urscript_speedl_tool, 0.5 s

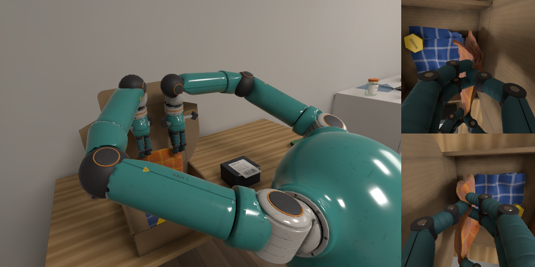R -118 361 731, -9 98 17, 47 19 -86, 0, tips 0 -8 144, 12 5 147, -12 4 147. L -222 345 679, -9 98 17, -45 -19 87, 0, tips 0 6 142, 12 -2 146, -12 4 142. Base. Camera 1362, -3 39 92, 100 9 0

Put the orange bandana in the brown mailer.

speedl(in_tool([0.000, 0.039, 0.057, -0.09, 0.00, 0.01]), a=5) # right
rq_move(255) # right
set_thumb([0.000, 0.000, 0.000]) # right
set_index([0.000, 0.000, 0.000]) # right
set_middle([0.000, 0.000, 0.000]) # right
speedl(in_tool([-0.001, -0.037, 0.066, 0.08, 0.00, 0.00]), a=5) # left
rq_move(255) # left
set_thumb([0.000, 0.000, 0.000]) # left
set_index([0.000, 0.000, 0.000]) # left
set_middle([0.000, 0.000, 0.000]) # left
set_base([0.000, 0.000, 0.000])
